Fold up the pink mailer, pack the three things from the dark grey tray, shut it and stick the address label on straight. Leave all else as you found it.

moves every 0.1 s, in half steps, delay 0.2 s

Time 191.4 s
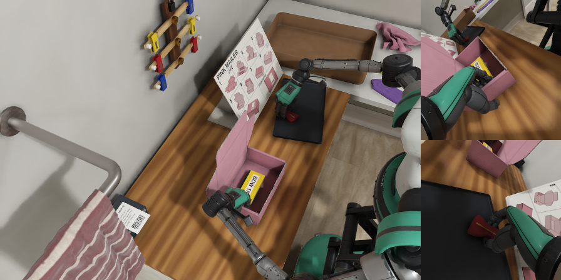C552 R572792517500600500423500436024t515529623i523568625m506568624r490540563l479539557e657718495 L516782396503600498441500419039t515480624i521427626m504426625r488427621l473424609e550739315

Rt501506499i500496499m500496499r500500497l500500498
Rr500500497l500500498
R500496500t501507499i500496500l500500498
R500490500i499495500m500496499r500501498l500501498
R500484500l500501498
R500480500t500507499i499494499m500495499r499501498
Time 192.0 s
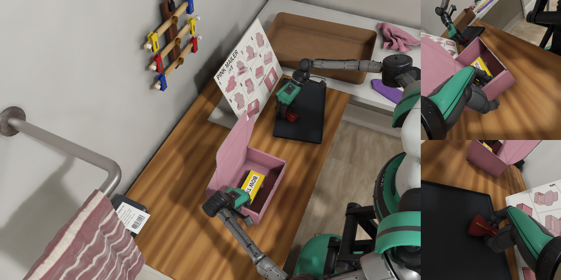C552 R572792517500600500423500436022t516530623i524567625m506566624r491540559l479540553e657718496 L516782396503600498441500419039t515480624i521427626m504426625r488427621l473424609e550739315

R500474500r499501499l500501499
R500470500l500501499
R500466500r500502499
R500466500t500505499i500496499
R500476500t500503500i500497500m500498500r500501500l500500501
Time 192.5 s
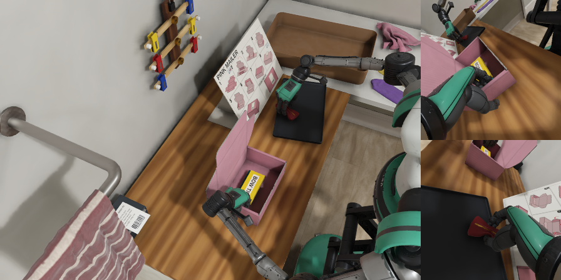C552 R572786517500600500423500436020t515530624i523565625m507565625r490541557l478542551e659715496 L516782396503600498441500419039t515480624i521427626m504426625r488427621l473424609e550739315

Rt500502500i500498500r500500502l501499502
Rt500502500r500499503l501499503
Rr500499504l501499503
R500492500r500499504l500499503
R501456498t501503499l500499503
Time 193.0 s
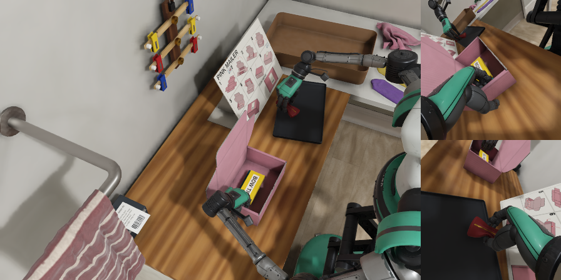C552 R572782517500600500423500436023t515527625i524566626m507566626r490542558l479541553e659714496 L516782396503600498441500419039t515480624i521427626m504426625r488427621l473424609e550739315

R500412500500502500500r500499503
R502388501500504500500l500500502
R501384498500506500500
R501386498500506500500r500500501
R500386500m499498500
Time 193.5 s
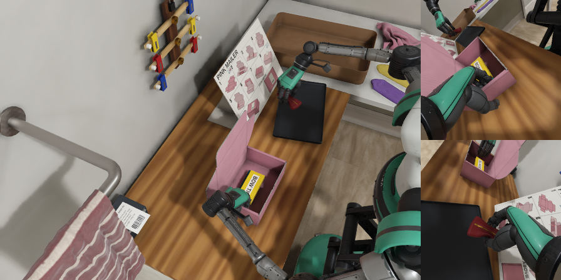C552 R572765517500600500422500437025t515526625i524566626m507565625r490540563l478540557e663707497 L516782396503600498441500419039t515480624i521427626m504426625r488427621l473424609e550739315

R500388500498504499500r500500501e498474503
R500386500498506499500l501499501e493478503
R500386500500506500500m500498499
R500388500500504500500
R498388499500504500500
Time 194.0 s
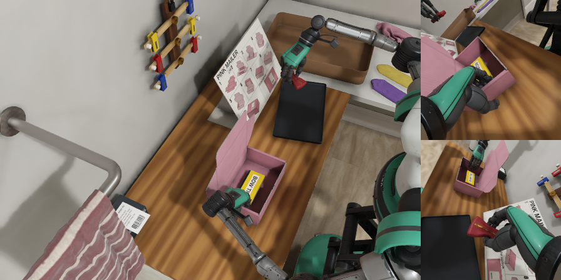C552 R572736517500600500419500441025t515526625i524566626m506565626r490540564l479539558e663702498 L516782396503600498441500419039t515480624i521427626m504426625r488427621l473424609e550739315

R496392495500506500500
R491406482501506498500
R486422467501508498500
R475444447500516500500
R468464430500526500500
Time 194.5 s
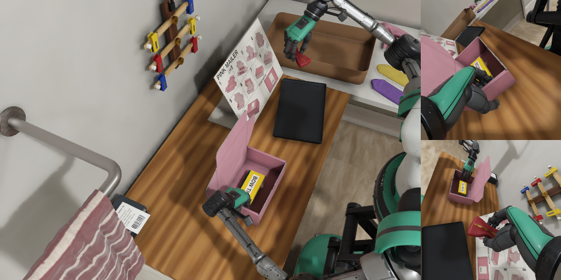C552 R571710515500600500416500445025t515526625i524566626m506565626r490540565l479539559e655700498 L516782396503600498441500419039t515480624i521427626m504426625r488427621l473424609e550739315

R457484413500530500500
R454494404500530500500
R451500397498530499500e483498500
R451500397497530501500
R451500397499530502500
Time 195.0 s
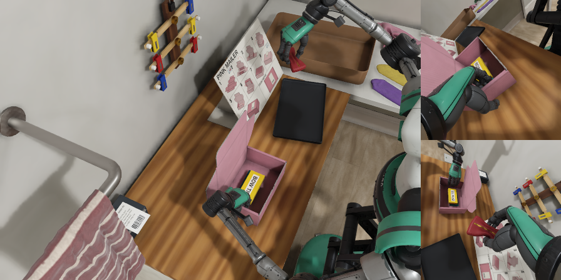C552 R562703495500600501406501465025t515526625i524566626m506565626r490540565l479539559e653699499 L516782396503600498441500419039t515480624i521427626m504426625r488427621l473424609e550739315

R451500397500530500500
R451498397500532500500
R450500399499532502500
R450500399499530502500
R450500399500530500500e409488475
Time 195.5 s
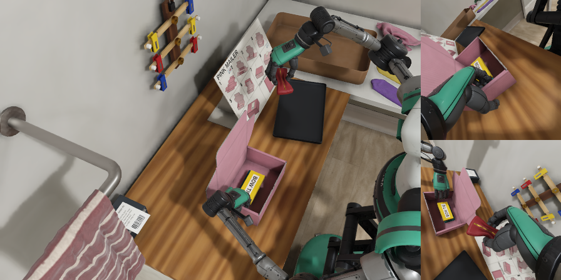C552 R549703469500600501400500492025t515526625i524566626m506565626r490540565l479539559e638700497 L516782396503600498441500419039t515480624i521427626m504426625r488427621l473424609e550739315

R451498397500530500500e404482467
R451498397500530500500e405476458
R452502400500530500500
R454504404500530500500
R460522416500530500500
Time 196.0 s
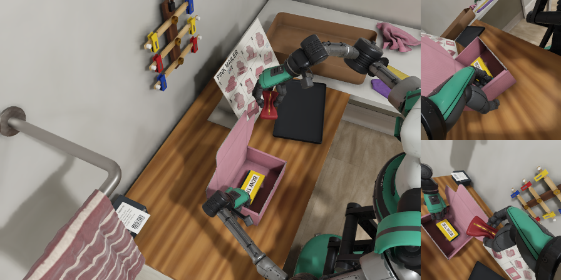C552 R536703443500600500402500518025t515526625i524566626m506565626r490540565l479539559e614695488 L516782396503600498441500419039t515480624i521427626m504426625r488427621l473424609e550739315

R466536432499526502500
R476558453499518502500
R486578471500512500500
R496594485500508500500
R501606496500506500500e508544506
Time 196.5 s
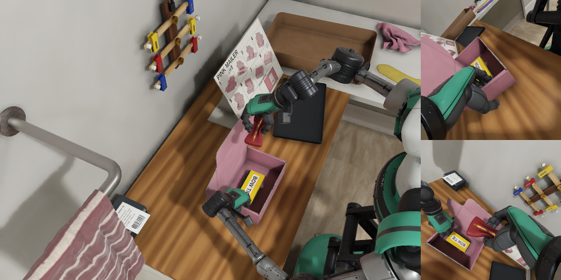C552 R528712425500600500408500539025t515526625i524566626m506565626r490540565l479539559e600698477 L516782396503600498441500419039t515480624i521427626m504426625r488427621l473424609e551739316

R503612499500506500500e515546510
R502612501500506500500e514546507
R500612500499506502500e514546504
R500612500499506502500
R503612499500506500500
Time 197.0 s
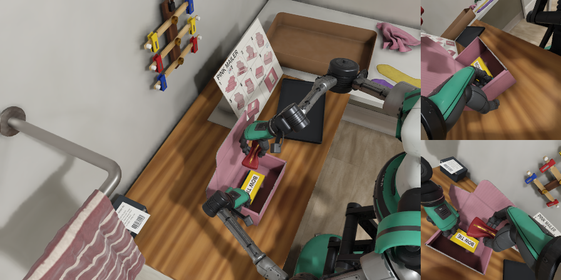C552 R527740424500600500410500544025t515526625i524566626m506565626r490540565l479539559e603709479 L516782396503600498441500419039t515480624i521427626m504426625r488427621l473424609e550739315

R503604499500506500500
R501568498500504500500
hold
R500500500
hold
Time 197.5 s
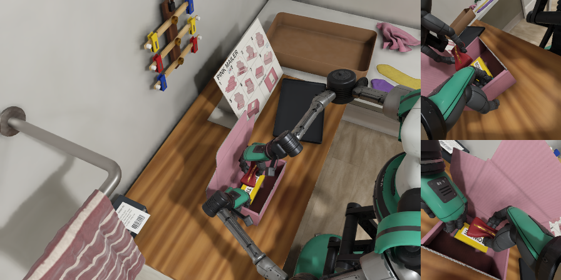C552 R527763424500600500412500548025t515526625i524566626m506565626r490540565l479539559e605718478 L516782396503600498441500419039t515480624i521427626m504426625r488427621l473424609e550740315

R502504501
R501538503
R499576504e509524497
R499588504e509528494
R501574503e508524496
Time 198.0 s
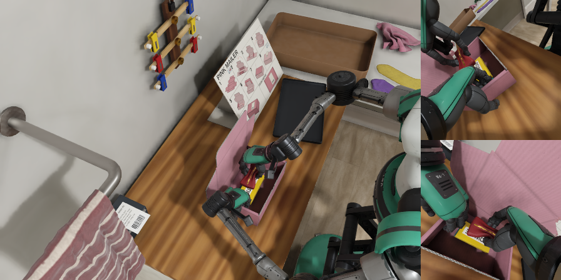C552 R527771425500600500412500548025t515526625i524566626m506565626r490540565l479539559e606721477 L516782396503600498441500419039t515480624i521427626m504426625r488427621l473424609e550739315

R502554501
R501534498
R501516498
hold
hold
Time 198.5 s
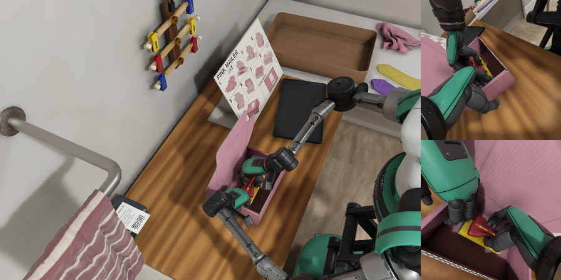C552 R527782425500600500412499548025t515526625i523565626m506565625r490540565l479539559e607725476 L516782396503600498441500419039t515480624i521427626m504426625r488427621l473424609e550740315

hold
Rt500502500i501500500m500501500
R502506501t500495500i501507500m500507500r500500501
Rt500487500i500515500m500515500l500500501
Rt500485500i500517500m500517500r500500501
Rt500486500i500516500m500515500
Rt500493500i500507500m500513501
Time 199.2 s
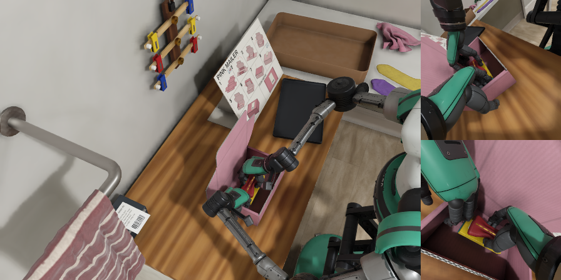C552 R527783425499600500412499548034t515522625i524570625m506571625r490540565l479539559e607725476 L516782396503600498441500419039t515480624i521427626m504426625r488427621l473424609e550740315

Rt500498500i500501500m500505500
Rm500499500
R501494498 L501496498
R501480498 L500486500
R500462500m500499500 L500472500
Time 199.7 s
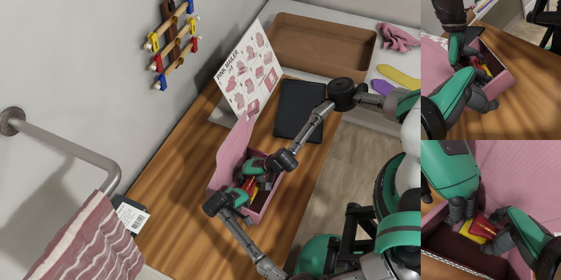C552 R527783425500600500412500548060t515510625i524584626m506585625r490540566l479539560e607726476 L516782396503600498441500419039t515480624i521427626m504426625r488427621l473424609e550740315

R499438502 L500456500
R504422505 L500442500
R515424517500498500500e512466525 L500428500
R530442537500494500500e534466540 L500426500
R549468560500488500500 L500450500
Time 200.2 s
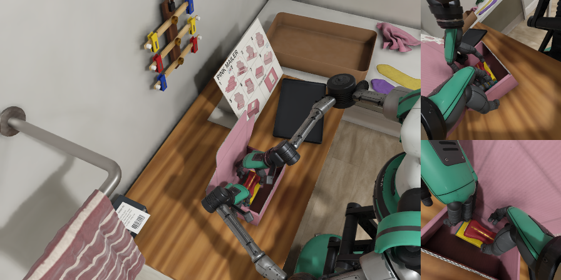C552 R528770425500600500412500548059t515510625i524584626m506584625r490540566l479539560e608720479 L516772396503600498441500419039t515480624i521427626m504426625r488427621l473424609e548736315

R562486576498484499500 L502480501
R568496585498482499500
R570498586500482500500
R572500587500482500500
R566500581500482500500
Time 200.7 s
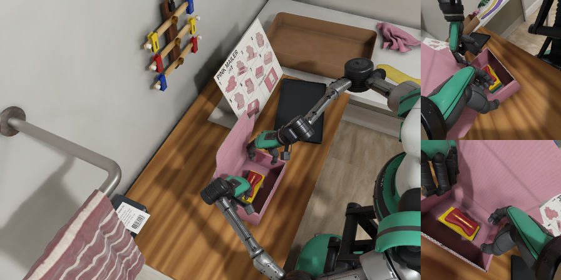C552 R541764443500600500407500537059t515510625i524584626m506584625r490540566l479539560e631714493 L516764396503600498441500419039t515480624i521427626m504426625r488427621l473424609e547734315

R542500552
R517498521
hold
R497500498501500498500
hold
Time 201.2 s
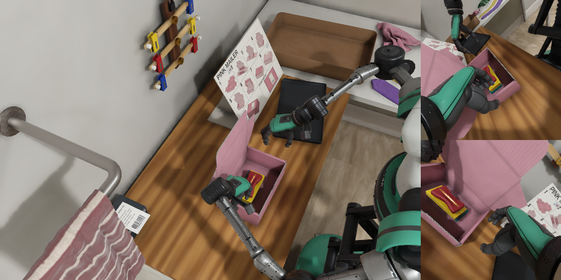C552 R552764456499600500404499528059t515510625i524583626m506584625r490540566l479539560e648710497 L516764396503600498441500419039t515480624i521427626m504426625r488427621l473424609e547734315

hold
hold
hold
B499503498
B495511492
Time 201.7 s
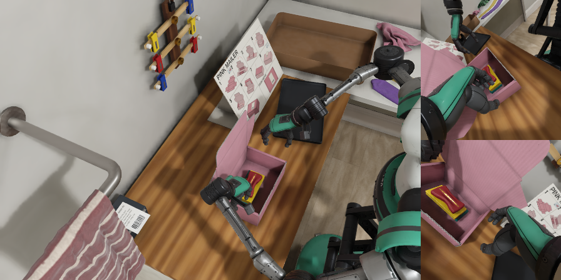C552 R552764456500600500404500528059t515510625i524583626m506584625r490540566l479539560e647710497 L516764396503600498441500419039t515480624i521427626m504426625r488427621l473424609e547734315

B490523483
B485534475
L502498489502500501500 B483540470
B483540471
B485534475
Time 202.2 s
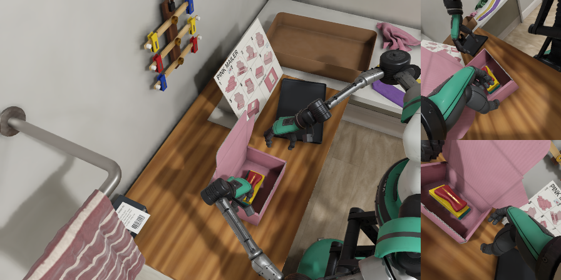C552 R557764450500600500406500533059t515510625i524583626m506584625r490540566l479539560e655710483 L518764392503600498437500422039t515480624i521427626m504426625r488427621l473424609e544734308

B490524482
L499500509 B495511490
R502502508
hold
hold
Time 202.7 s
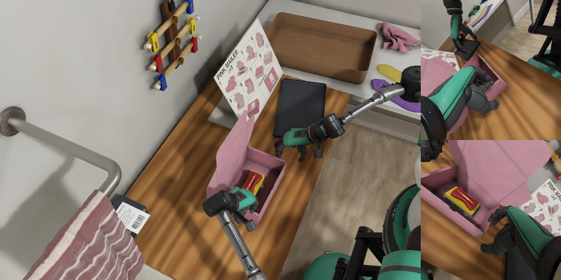C552 R562764440500600501408500539059t515510625i524583626m506584625r490540566l479539560e662710471 L519764385502600499432501427039t515480624i521427626m504426625r488427621l473424609e541734302

hold
hold
hold
hold
hold
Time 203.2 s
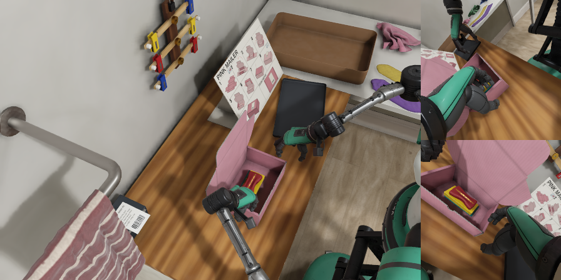C552 R562764441500600501408500539059t515510625i524583626m506584625r490540566l479539560e662710471 L519764386502600498432500427039t515480624i521427626m504426625r488427621l473424609e541734302

Li500499500
Lt500506501i500492501m501496501r500504499l500501500
Lt500518502i501480502m501485502r501521488l502513497
Lt500527500i502476500m502475501r502533467l506531483
Lt501526497i502479498m502473499r502527456l507536461
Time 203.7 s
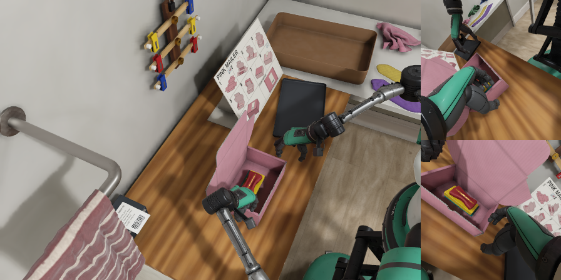C552 R562764441500600500408500539059t515510625i524583626m506584625r490540566l479539560e662710471 L520764386502600498432500427041t515481625i521425626m504426625r488427621l473424609e541734302

Li501486497m502481498r502513458l503523456
Lr501502476l500506470
Ll500498489
Lm500499500r500499497l501499496
R500490500
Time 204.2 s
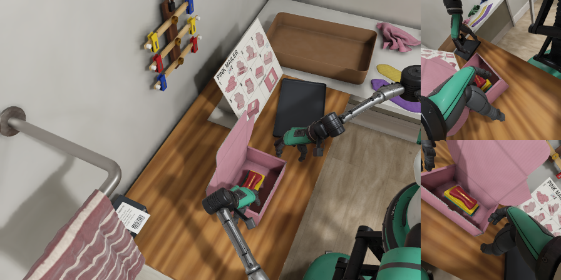C552 R562764441500600500408500539059t515510625i524583626m506584625r490540566l479539560e662710471 L519764386502600498432500427096t515511623i523395624m507394625r490460568l478461563e541734302

R500456500 Ll500500498
R500422500 Ll500500499
R500404500
R500402500
R500402500
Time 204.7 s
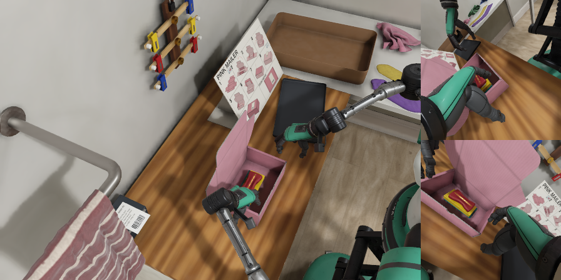C552 R562754441500600500408500539059t515510625i524583626m506584625r490540566l479539560e662707471 L519764386502600498432500427096t515512623i523394624m507394625r490460566l479461560e541734302

R500402500
R500402500e482468502
R500410500
R500444500
hold
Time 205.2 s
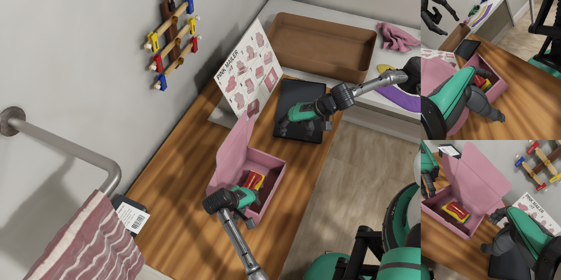C552 R562728441500600500408500539059t515510625i524583626m506584625r490540566l479539560e658700472 L520764386502600498432500427096t515512623i523394624m507394625r490460566l479461560e541734302

R500498500
hold
hold
R494498501
R483490503501500503500
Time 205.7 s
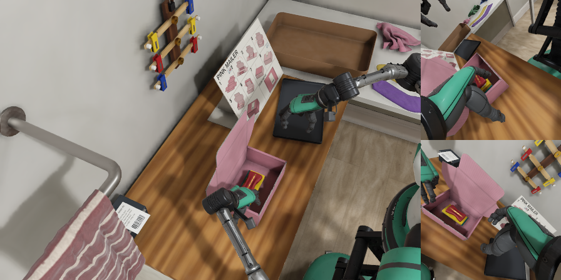C552 R562724441500600500408500539059t515510625i524583626m506584625r490540566l479539560e657699472 L519764386502600498432500427096t515512623i523394624m507394625r490460566l479461560e541734302

R464480507502502504500
R442466511501502506500
R423456514500502507500
R408446511501504510500
R400438505502506508500
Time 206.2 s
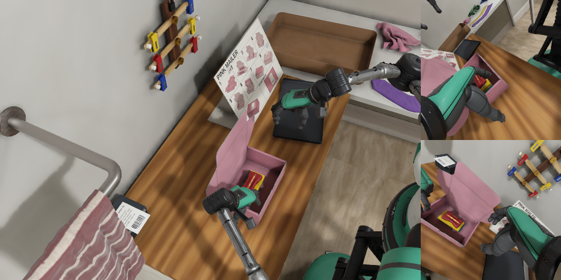C552 R551718443497600500408497540059t515510625i524583626m506584625r490540566l479539560e647698471 L520764386502600498432500427096t515512623i523394624m507394625r490460566l479461560e541734302

R394434496502506508500
R391434490502506508500
R397436481
R405440472502504504500
R417446466503506502500e416470439
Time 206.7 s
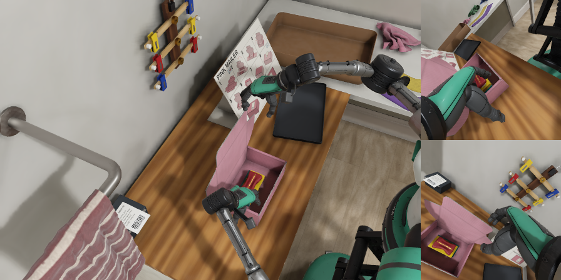C552 R525702442491600501411492544059t515510625i524583626m506584625r490540566l479539560e622692463 L519764386502600498432500427096t515512623i523394624m507394625r490460566l479461560e541734302

R429456462e428474439
R444464462503504499500e438478442
R457476467e455482453
R471482475503502499500
R483486486
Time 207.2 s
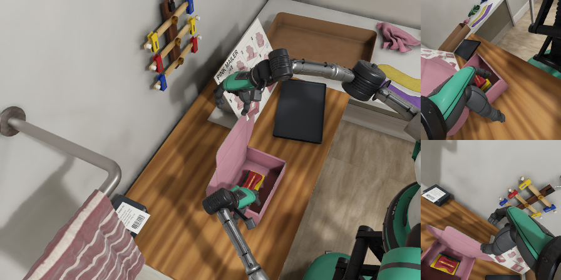C552 R508692433492600503412492547059t515510625i524583626m506584625r490540566l479539560e605685448 L520764386502600498432500427096t515512623i523394624m507394625r490460566l479461560e541734302

hold
hold
hold
hold
hold
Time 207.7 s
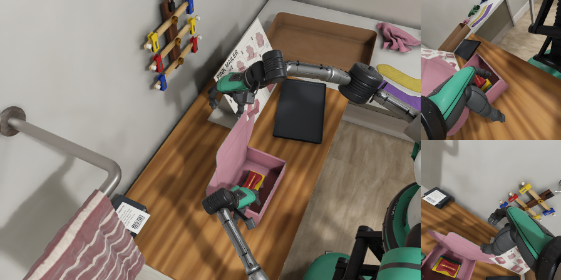C552 R506690431492600504412491547059t515510625i524583626m506584625r490540566l479539560e603683445 L520764386502600498432500427096t515512623i523394624m507394625r490460566l479461560e541734302

hold
R501538498t500503500i500497500m500497500 L492506523502486501500t500491502i500503501m500503500
R501578498t500508500i500491500m500491500 L484514549502472504500t500485502i500509501m500509500
R500602500t500501500i500500499m500499500 L479518563502464504500t500483501i500511501m500512500
R501594503t500506499i500498499m500497499r500500499l500500499 L480516559502466504500t500487500i500512500m500512500
R503560499t500501500i500497500m500498500r500500501l501500500 L487510537501478503500t499489500i500510500m500512500
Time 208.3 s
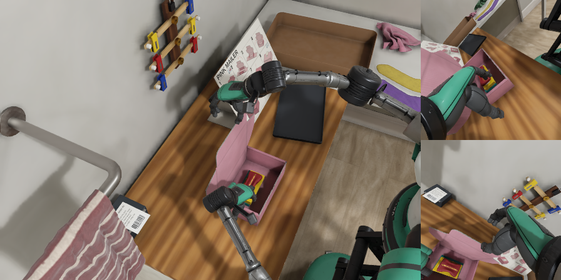C552 R506702431492600504412491547048t515515625i524578626m506578625r490540566l479539560e604691448 L517766393501600499444500417082t516499625i523403626m506402625r490460566l479461560e541735306

R502522497t500504500m500495500l501500500 Lt499488500i500511500m500512500
Rt500504500i500495500m500496500r500500501l500500501 Lt500489500i500511500m500512500
Rt500505500i500496500m500496500 L499500497t500493500i500511500m500512500
Rt500502500i500499500m500499500 Li500511500m500511500
Rt500506499i499497499m500497499r500500498l500500498 Lt500498500i500505500m500505500
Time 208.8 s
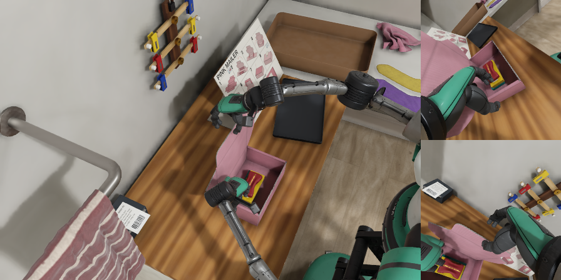C552 R506710431492600504412491547040t515519624i524574625m506574625r490540566l479539560e605695450 L515768398500600499452500412048t515483624i523420626m506420625r490460566l479461560e542735308

Rt500501500i500499500m500499500r500500499l500500499 Lt500498500i500505500m500504500
Rt500505499i500497500m500498500 Lt500497500
Rt500499501i500500501m500500501r500500501l500500501 Lt500495499i500505499m500504499r500500499l500500499
Rt500499500 Lt500499500i500501500m500501500r499500500l500501500
Ri500501500 Lt500499500l500501500
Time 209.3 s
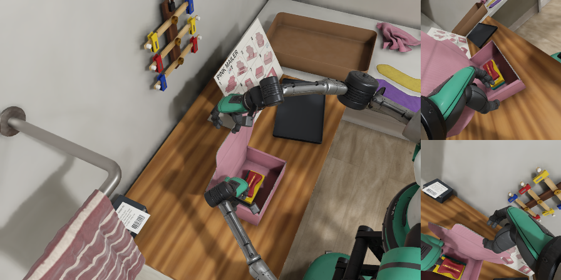C552 R506710431492600504412491547033t515524624i524571625m506572625r490540565l478539559e605695450 L515768398500600500452500412036t515479624i523428626m506428625r490460566l479461560e542735308

Ll500500501
hold
Lr501500500
Ll501500499
hold
R500504500 L502502501
R502528501 L501520503
R503556502500502500500 L501538503
R503566502e509526511 L501548503
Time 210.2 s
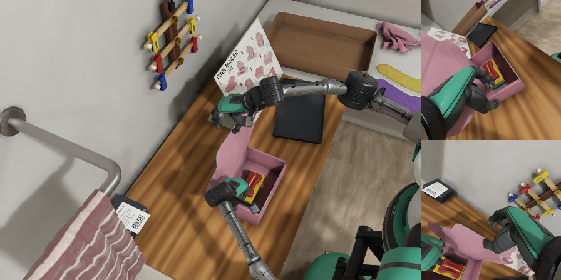C552 R506711431492600504412491547036t515522624i524572625m506572625r490540566l478539560e606696450 L515768398500600500452500412035t515478624i523428626m506428625r491460566l479461559e542735308

R503558499 L500546500
R501532498 L500544500
R501512498 L500538500
L501524498
L501508498
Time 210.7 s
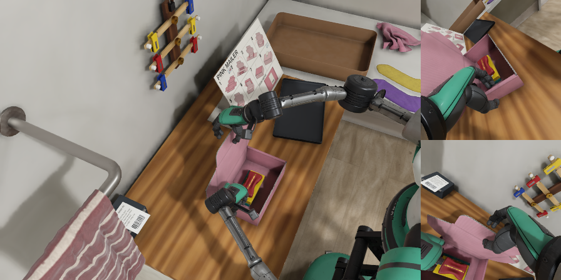C552 R507723431492600504413491548036t515522624i524572625m506572625r490540566l478539560e607701452 L515780399500600499452499412035t515478624i523428626m506428625r491460566l479461559e544739309

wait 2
L500500500
Rt500502500i500498500m500497500 Lt500497500i500504500m500503500
Rt500505500i500495500m500495500 Lt500495500i500506500m500505500
Rm500495500 Li500506500m500505500
Rt500504500i500495500m500495500 Lt500496500i500506500m500505500
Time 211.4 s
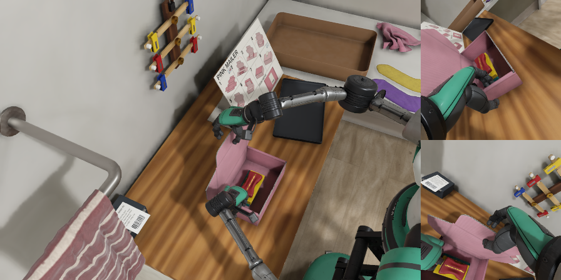C552 R507723431492600504413491548035t515522624i524572625m506572626r490540566l478539560e608701452 L515782399500600499452499412035t515478624i523429626m506428625r491460566l479461559e544740309

Rt500503500i500495500m500495500 Lt500496500i500506500m500505500
Rt500503500i500495500m500495500 Lt500496500i500506500m500505500
Rt500503500i500495500m500494500 Lt500496500i500506500m500505500
Rt500504500i500495500m500494500 Lt500496500i500506500m500505500
Rt500504500i500495500m500494500 Lt500496500i500507500m500505500
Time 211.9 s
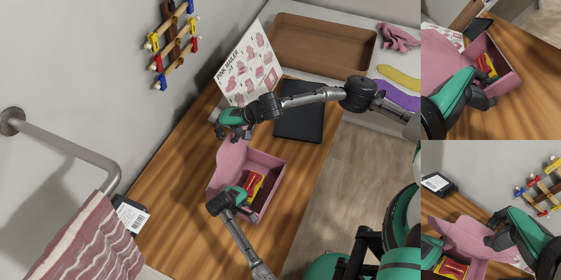C552 R507723431492600504413491548021t515528624i524564625m506564626r490540566l478539560e608701452 L515782399500600499452499412019t515471624i523439626m506437625r491460566l479461559e544740309

Rt500504500i500495500m500494500 Lt500496500i500501499m500505500
Rt500504500i500495500m500494500 Lt500495500m500505500
Rt500504500i500495500m500494500 Lt499500500m500506500
Rt500504500i500494500 Lt500495498i500504499m500503498
Rt500504500 Lt502483494i499510497m499508495r499500498l500499498
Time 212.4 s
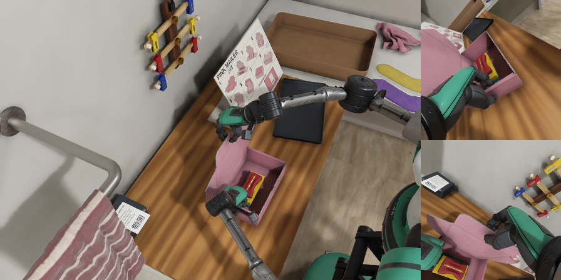C552 R507723431492600504413491548006t515534624i524556626m506554626r490540566l478539560e607701452 L515782399500600499452499412008t515466625i523443625m506444626r491460566l479461559e544740309

Rt500501500i500499499m500499499 Lt503472488i497514495m499512492r500500497l500500497
Rt501511496i498495497m500494496r500500499l501500499 Lt504470486i497514494m499514492
Rt502522491i497490495m499488493r500500497l501500497 Li497514494r500500497l501500498
Rt504529486i496487494m498485492 Lt504471487r500500497l501499498
Rt503528487i497487494m498486492r500500497 Lt503471487l501499498
